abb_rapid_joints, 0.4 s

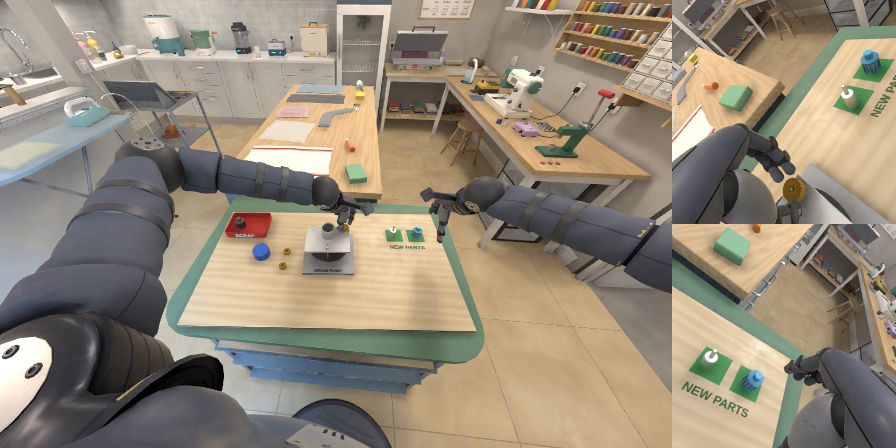R joints 91 24 -104 79 -117 51 -126, 671 -72 167, 0 0 -100, 97 24 0, 96, tips 15 -12 123, 21 106 124, 4 106 125, -13 107 122, -28 104 102. L joints 93 45 -112 103 50 -54 73, 591 189 140, 0 1 -100, -100 6 0, 25, tips 14 -26 124, 23 -66 125, 6 -67 125, -10 -43 56, -22 -42 51. Torso joints 794. Base. Head 22 46. Camera 125 31 647, 65 26 -72, 38 -93 0
T_ROB_R: MoveAbsJ [90.8,24.3,-104.3,78.7,-116.6,50.5,-126.3], vmax, fine, tool0;
T_ROB_R: g_MoveTo 96.0;
T_ROB_R: Set_thumb [14.9,-12.1,123.1];
T_ROB_R: Set_index [21.1,105.7,124.2];
T_ROB_R: Set_middle [4.0,106.3,125.3];
T_ROB_R: Set_ring [-12.5,106.7,121.6];
T_ROB_R: Set_little [-28.2,104.4,102.2];
T_ROB_L: MoveAbsJ [93.3,44.8,-112.2,103.0,50.1,-53.6,73.0], vmax, fine, tool0;
T_ROB_L: g_MoveTo 25.1;
T_ROB_L: Set_thumb [13.7,-26.5,123.8];
T_ROB_L: Set_index [23.4,-66.3,124.9];
T_ROB_L: Set_middle [5.7,-66.8,124.8];
T_ROB_L: Set_ring [-9.9,-42.9,55.9];
T_ROB_L: Set_little [-21.9,-41.9,50.9];
Set_torso [794.4];
Set_base [0.0,0.0,0.0];
Set_head [22.1,45.8];

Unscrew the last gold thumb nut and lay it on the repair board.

T_ROB_R: MoveAbsJ [90.8,24.3,-104.3,78.7,-116.6,50.6,-126.3], vmax, fine, tool0;
T_ROB_L: MoveAbsJ [99.3,47.1,-119.7,96.4,81.1,-31.2,20.4], vmax, fine, tool0;
T_ROB_L: g_MoveTo 27.2;
T_ROB_L: Set_thumb [14.8,-25.7,123.8];
T_ROB_L: Set_index [23.4,-68.4,124.9];
T_ROB_L: Set_middle [6.7,-67.9,124.8];
T_ROB_L: Set_ring [-9.8,-40.4,63.6];
T_ROB_L: Set_little [-20.8,-39.5,57.3];
